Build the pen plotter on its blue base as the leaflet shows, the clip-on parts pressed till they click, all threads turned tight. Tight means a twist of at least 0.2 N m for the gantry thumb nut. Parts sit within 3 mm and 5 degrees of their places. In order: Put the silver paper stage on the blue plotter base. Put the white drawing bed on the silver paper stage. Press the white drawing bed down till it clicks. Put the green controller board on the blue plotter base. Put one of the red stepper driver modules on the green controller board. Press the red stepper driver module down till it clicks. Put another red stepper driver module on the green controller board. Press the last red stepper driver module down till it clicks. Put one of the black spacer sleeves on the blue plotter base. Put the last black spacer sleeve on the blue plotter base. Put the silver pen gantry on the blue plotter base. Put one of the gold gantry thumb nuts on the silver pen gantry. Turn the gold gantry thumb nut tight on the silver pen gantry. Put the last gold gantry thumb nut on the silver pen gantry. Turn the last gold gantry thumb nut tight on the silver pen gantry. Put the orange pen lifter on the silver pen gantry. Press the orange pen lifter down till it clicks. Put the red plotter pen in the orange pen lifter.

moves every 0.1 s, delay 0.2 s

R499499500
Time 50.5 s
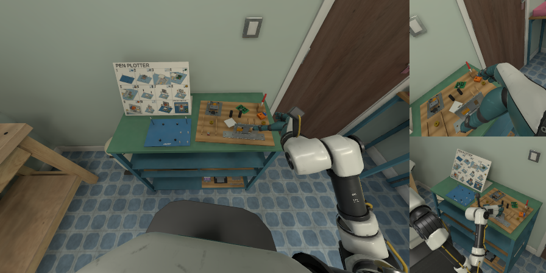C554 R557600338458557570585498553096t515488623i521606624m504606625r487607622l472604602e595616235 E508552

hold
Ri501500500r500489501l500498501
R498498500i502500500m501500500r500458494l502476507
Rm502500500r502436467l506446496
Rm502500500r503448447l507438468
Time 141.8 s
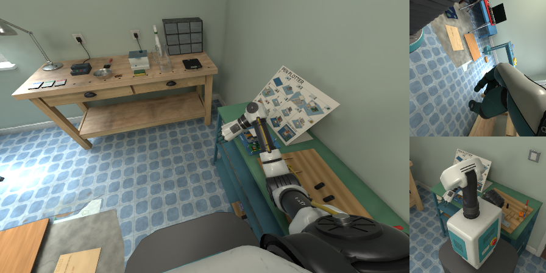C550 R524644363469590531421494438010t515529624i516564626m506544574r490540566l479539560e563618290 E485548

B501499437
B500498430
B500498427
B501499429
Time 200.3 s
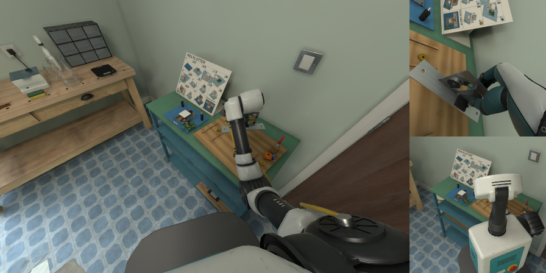C550 R551619380535593508491495599006t515536624i523557625m506557625r490543556l478542551e541622289 E485548

B511517490
B514521487
B516524485
Rt501520492 B519528482
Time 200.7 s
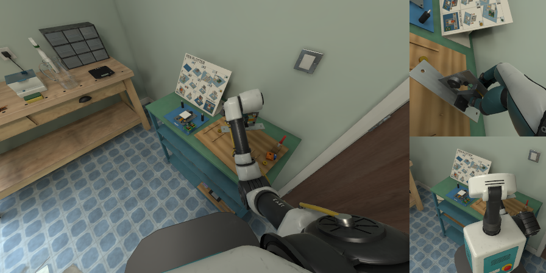C550 R550619380535593508491495599006t515536624i523557625m506557625r490543556l478542551e541622289 E485548

B521532480
B523535478
B526539475
B528542474
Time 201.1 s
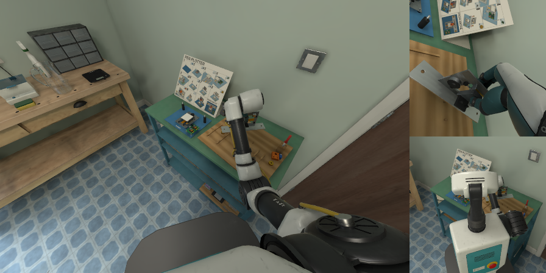C550 R550619380535593508491495599006t515536624i523557625m506557625r490543556l478542551e542622289 E485548

B531546472
B533548470
B535551468
B535552467
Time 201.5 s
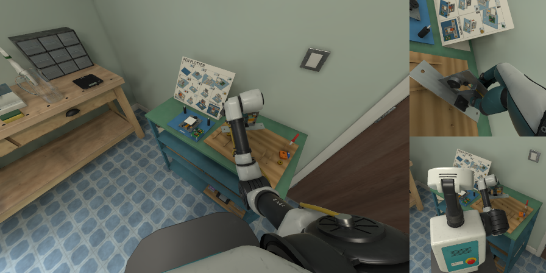C550 R550619380535593508491495599006t515536624i523557625m506557625r490543556l478542551e543622289 E485548

B538555465
B538556464
B540558463
B541559462
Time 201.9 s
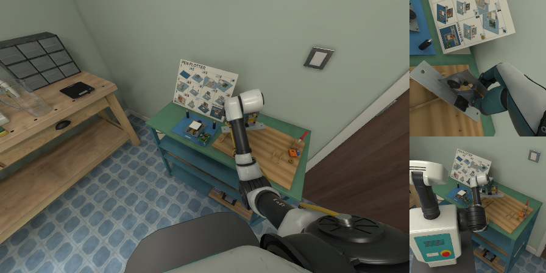C550 R551619380535593508491495599006t515536624i523557625m506557625r490543556l478542551e544622289 E485548

B541560462
B542562461
B542561461
B543562461
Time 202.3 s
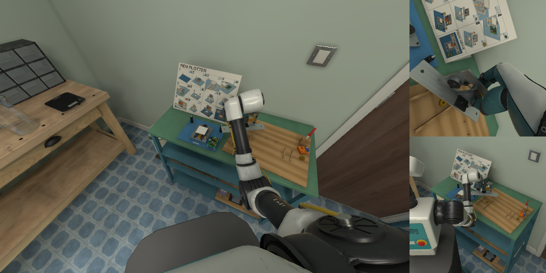C550 R551619380535593508491495599006t515536624i523557625m506557625r490543556l478542551e544622289 E485548

B543562461
B543562461
B542561461
B541559462
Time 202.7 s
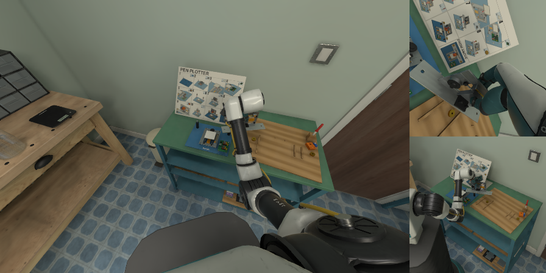C550 R551619380535593508491495599006t515536624i523557625m506557625r490543556l478542551e545622289 E485548

B540558463
B540558463
B538556465
B537554466
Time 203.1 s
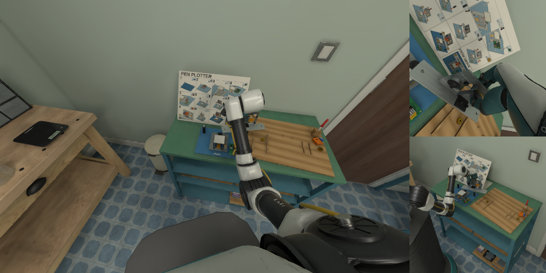C550 R551619380535593508491495599006t515536624i523557625m506557625r490543556l478542551e545622289 E485548

B535551468
B533548469
B532547470
B529543473
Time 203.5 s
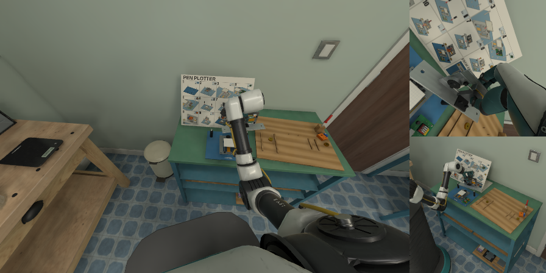C550 R551619380535593508491495599006t515536624i523557625m506557625r490543556l478542551e545622289 E485548

B527541475
B525537476
B523534478
B520530481
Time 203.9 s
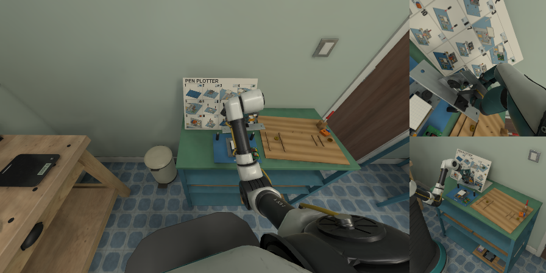C550 R551619380535593508491495599006t515536624i523557625m506557625r490543556l478542551e544622289 E485548

B517527483
B515523486
B512518489
B509514491
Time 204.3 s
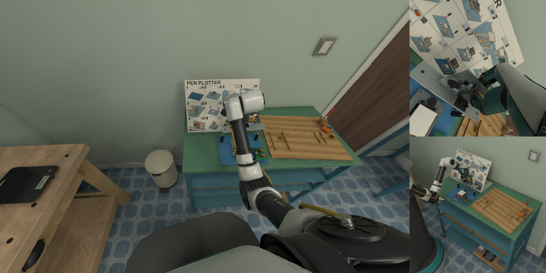C550 R552619379535593508491495599006t515536624i523557625m506557625r490543556l478542551e544622289 E485548

B506510493
B504506496
hold
hold
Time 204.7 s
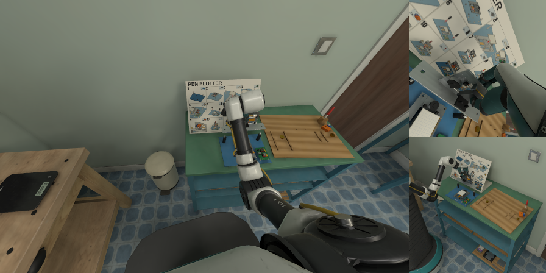C550 R552619379535593508491495599006t515536624i523557625m506557625r490543556l478542551e543622289 E485548

R505501497499499500500
R509504495499499501500t500519493m500491496
R508507495499499501500
R504508497
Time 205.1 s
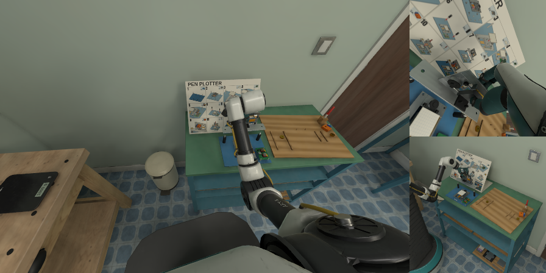C550 R553620379535593507490496599006t515536624i523557625m506557625r490543556l478542551e543622289 E485548

R501505498
hold
hold
hold
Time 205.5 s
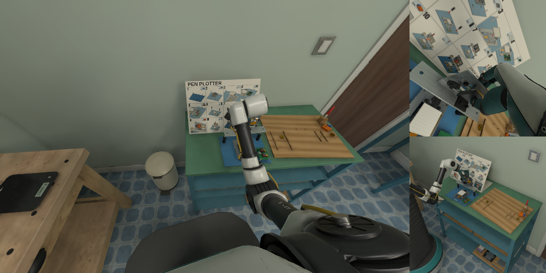C550 R554624378534594507489496599006t514536624i523557625m506557625r490543556l478542551e547624287 E485548

hold
hold
hold
hold
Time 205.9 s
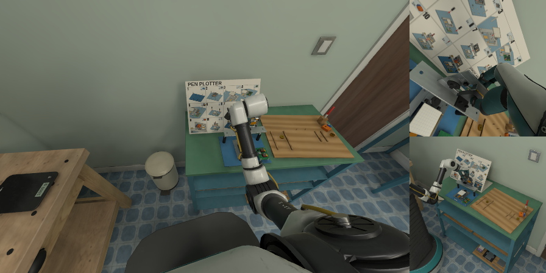C550 R555624378534594507489496599006t514536624i523557625m506557625r490543556l478542551e547624287 E485548

R496498497500502501500
R494499496500503502500
R495502496500503501500
R497506498
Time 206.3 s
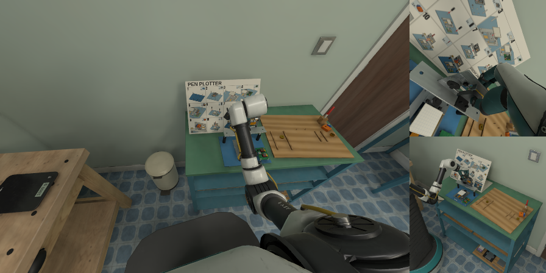C550 R554624378533594506491496600006t514536624i523557625m506557625r490543556l478542551e547624286 E485548

R499508499
R499506499
R499502498t502519492
hold
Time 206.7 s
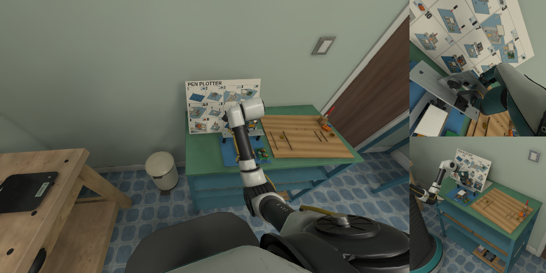C550 R553628378533594506493497600006t514536624i523557625m506557625r490543556l478542551e545625285 E485548

hold
R499497499
hold
R500501499
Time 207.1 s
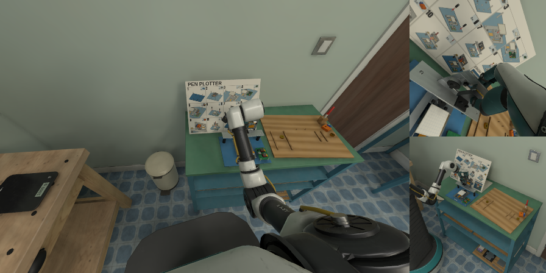C550 R553629377533594506493496600006t515536624i523557625m506557625r490543556l478542551e545625284 E485548

R500504499
R499506498
R499505498
R499504498
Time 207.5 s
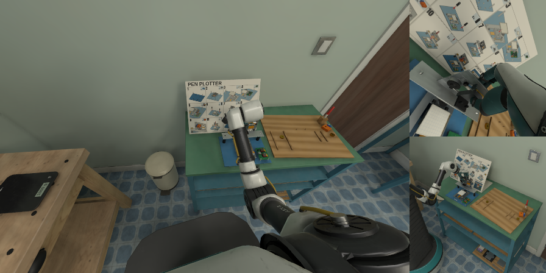C550 R553630378533594506493496600006t515536624i523556625m506557625r490543556l478542551e546625284 E485548

hold
hold
R499503499
R498503500
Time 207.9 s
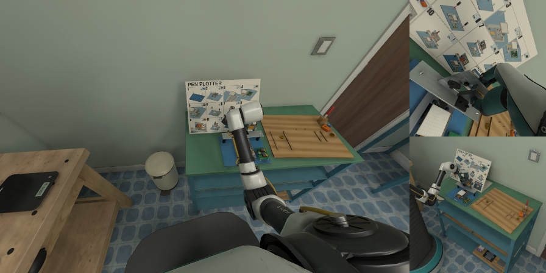C550 R553631378533594506493496600006t514536624i523556625m506557625r490543556l478542551e546626283 E485548

R498503499
hold
R499498497
R500498497
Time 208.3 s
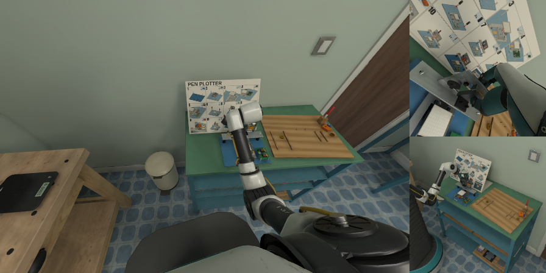C550 R553632378533594506493496600006t514536624i523556625m506557625r490543556l478542551e545626283 E485548

hold
R501498499t503519493m499490495
hold
R500498500
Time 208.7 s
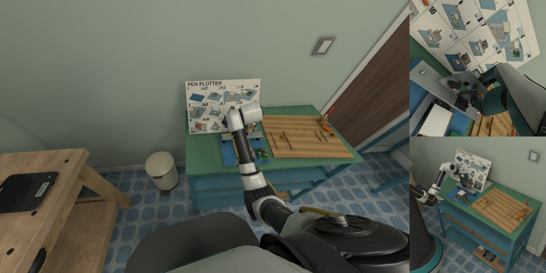C550 R553632377533594506493496600006t514536624i523556625m506557625r490543556l478542551e546626283 E485548

hold
R499498500
hold
R498498499
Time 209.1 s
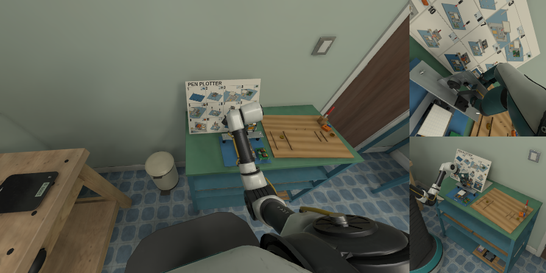C550 R553632378533594506493496600006t515536624i523556625m506557625r490543556l478542551e546626283 E485548

hold
R499498498
hold
hold
hold
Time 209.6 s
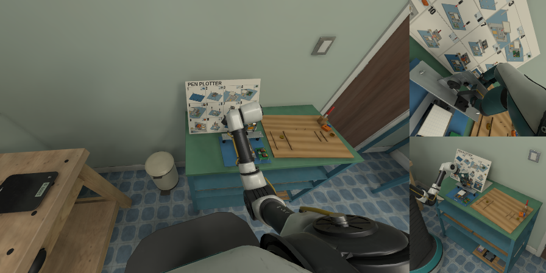C550 R553632378533594506493496600006t515536624i523556625m506557625r490543556l478542551e545626283 E485548

Rt501510497i499495498m500495497
Rt501500500i500499500m500499500
Rt500498500i500502500m500502500
Rt500496500i500504500m500504500
Rt500490500i500511500m500512500r500499502l500499501
Rt500487500i500514500m500514500r501496503l501497503
Rt500491500i500511500m500510500r500499505l501498505
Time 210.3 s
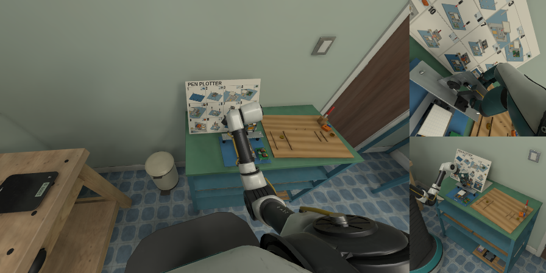C550 R553632378533594506493496600011t515533624i523558625m506559625r490543556l478542551e545626283 E485548

Rt500496500i500505500m500504500r500499504
Rr500500507l500500502
Rr500499505l500501503
hold
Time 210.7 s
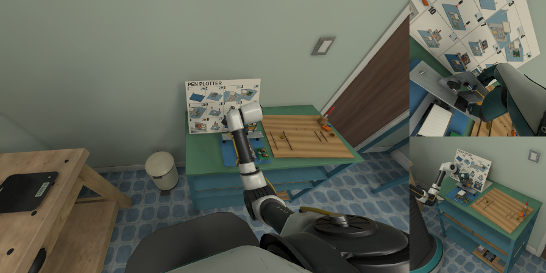C550 R553632378533594506493496600035t514522624i523571625m506571625r490541560l479539555e545626283 E485548

Rr500500502
R500495499l500500501
R500489499
R499484499l500499501
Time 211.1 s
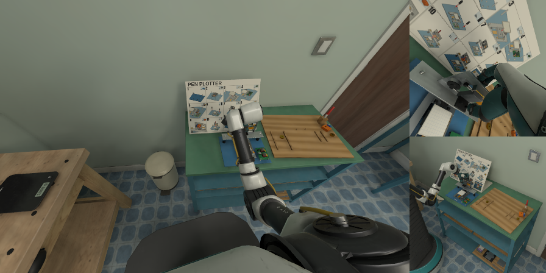C550 R553632378533594506493496600035t514522624i523571625m506571625r490540565l478540558e545626283 E485548

R499483499
R499486499
Rl501500501
hold
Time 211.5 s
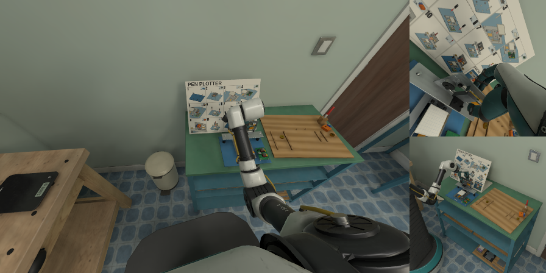C550 R553627378533594506493496600035t514522624i523571625m506571625r490540566l478539559e545625285 E485548

hold
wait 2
Rt501497501i500505502m500496498
Rt500487502i497516503m499483487
Rt500475500i496527500m499474469
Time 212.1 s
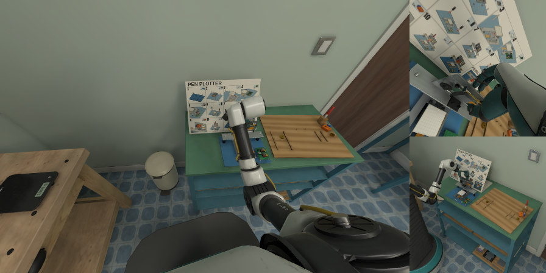C550 R553626378533594506493496600035t514522624i523571625m506571625r490540566l479539560e545624286 E485548

Rt500471498i495528497m500477460
Rt501478497i494519496m500491466
Rm501497482
Rt500496499m501498493
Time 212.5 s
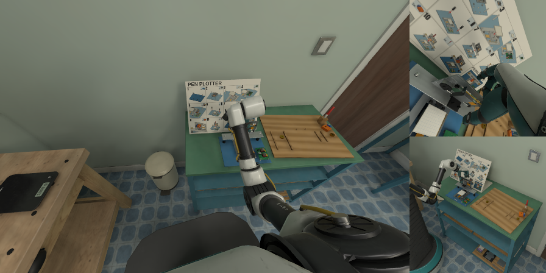C550 R553626378533594506493496600063t515495625i519601625m505544589r490540566l479539560e545624286 E485548

Rm501499495
hold
R500497499t500505501i500495501
R503490499500499501500t500511501i500488501
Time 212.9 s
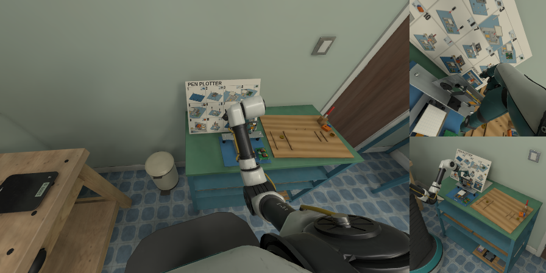C550 R553626378533594506493496600071t515488623i515605624m506543576r490540566l479539560e545624286 E485548

R509483500502497502500t500512501i500488501
R523485501505493504500t500513500i500492499
R536491502507490506500t500512500i500491499
R541496501508489506500t500513500i500489500
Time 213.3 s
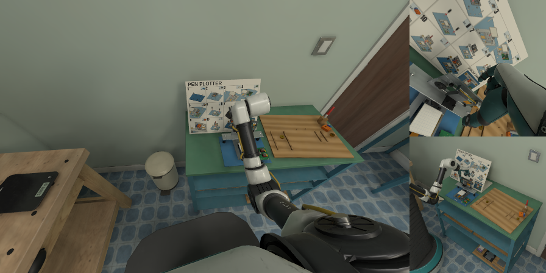C550 R556622378530595509490494599054t515499624i515592626m506544574r490540566l479539560e549623287 E485548

R540497501509489506500t500513500i500487500
R539498502508488505500t500512500i500487500
R540498503506488504500t500505500i500498500
R543498504504488502500t500503500i500495500r500500499l500500499
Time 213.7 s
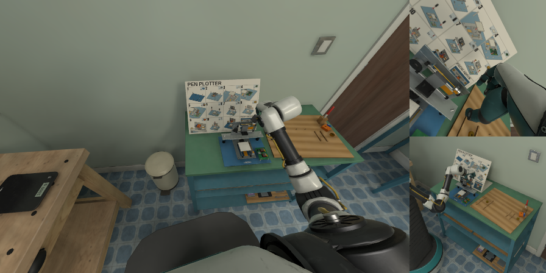C550 R572621380521595524475482595032t515514624i515579625m506544574r490540566l479539560e583615277 E485548

R548498506500488499500t500502500l500499500
R553498508495488496500t500503500l500499500
R555498509491488494500t500504499i500496499l501500500
R551503508489488493500t501512498i501488498m500500498r500501498l500501498
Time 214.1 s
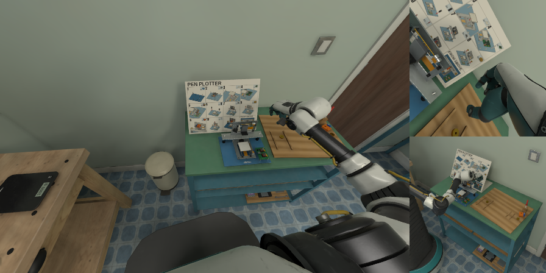C550 R591621382516595528458480589024t515519624i515573625m506544574r490540566l479539559e610589269 E485548

R539519506490490494500t500504499i500495499m499500500r500501500l500501500
R526536504493492496500t501509498i501491498m500500498r500500498l500500498
R513546501496496498500t499494501i499507501m500500501r500500502l500500501
R503545499m500500501
